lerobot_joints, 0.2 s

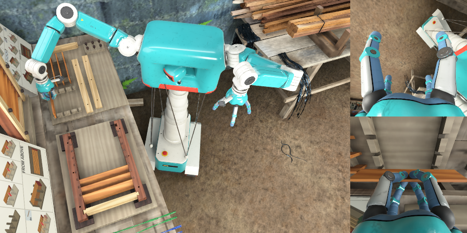R joints 36 120 -68 95 120 -60 -1, 265 -668 94, -1 1 -100, 96 -30 -1, 9, tips 0 -12 123, 11 0 123, 0 10 123, -10 0 123. L joints 101 64 -56 99 -66 113 -25, 414 236 343, 0 0 -100, 0 -100 0, 126, tips 0 73 123, 73 0 123, 0 -73 123, -73 0 123. Torso joints 386. Base. Camera 1142 13 1253, -59 -1 -81, -10 99 6
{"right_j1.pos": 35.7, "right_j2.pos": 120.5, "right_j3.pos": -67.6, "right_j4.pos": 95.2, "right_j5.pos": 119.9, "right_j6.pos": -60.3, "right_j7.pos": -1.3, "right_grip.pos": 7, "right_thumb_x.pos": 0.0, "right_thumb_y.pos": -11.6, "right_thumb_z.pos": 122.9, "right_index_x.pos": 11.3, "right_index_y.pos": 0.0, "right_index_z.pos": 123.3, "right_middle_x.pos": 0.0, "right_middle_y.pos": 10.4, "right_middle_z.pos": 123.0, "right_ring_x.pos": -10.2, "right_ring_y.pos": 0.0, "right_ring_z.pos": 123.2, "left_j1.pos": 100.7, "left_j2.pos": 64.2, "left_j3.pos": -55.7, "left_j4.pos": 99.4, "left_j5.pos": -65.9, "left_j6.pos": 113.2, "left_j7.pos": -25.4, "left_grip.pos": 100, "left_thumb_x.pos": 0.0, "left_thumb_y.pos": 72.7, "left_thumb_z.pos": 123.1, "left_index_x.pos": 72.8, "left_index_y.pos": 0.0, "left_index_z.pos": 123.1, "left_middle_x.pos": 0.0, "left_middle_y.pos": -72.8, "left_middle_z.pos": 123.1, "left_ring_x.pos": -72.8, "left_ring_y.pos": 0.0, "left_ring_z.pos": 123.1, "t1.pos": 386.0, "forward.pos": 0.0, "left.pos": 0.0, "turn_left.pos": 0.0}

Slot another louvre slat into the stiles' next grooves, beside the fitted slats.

{"right_j1.pos": 37.8, "right_j2.pos": 119.8, "right_j3.pos": -61.5, "right_j4.pos": 93.7, "right_j5.pos": 121.5, "right_j6.pos": -69.8, "right_j7.pos": 6.9, "right_grip.pos": 0, "right_thumb_x.pos": 0.0, "right_thumb_y.pos": -3.8, "right_thumb_z.pos": 118.9, "right_index_x.pos": -2.7, "right_index_y.pos": 0.0, "right_index_z.pos": 115.9, "right_middle_x.pos": 0.0, "right_middle_y.pos": -2.1, "right_middle_z.pos": 116.0, "right_ring_x.pos": 3.2, "right_ring_y.pos": 0.0, "right_ring_z.pos": 115.8, "left_j1.pos": 100.7, "left_j2.pos": 64.1, "left_j3.pos": -55.7, "left_j4.pos": 99.2, "left_j5.pos": -66.0, "left_j6.pos": 113.2, "left_j7.pos": -25.5, "left_grip.pos": 100, "left_thumb_x.pos": 0.0, "left_thumb_y.pos": 72.7, "left_thumb_z.pos": 123.1, "left_index_x.pos": 72.8, "left_index_y.pos": 0.0, "left_index_z.pos": 123.1, "left_middle_x.pos": 0.0, "left_middle_y.pos": -72.8, "left_middle_z.pos": 123.1, "left_ring_x.pos": -72.8, "left_ring_y.pos": 0.0, "left_ring_z.pos": 123.1, "t1.pos": 386.0, "forward.pos": 0.0, "left.pos": 0.0, "turn_left.pos": 0.0}
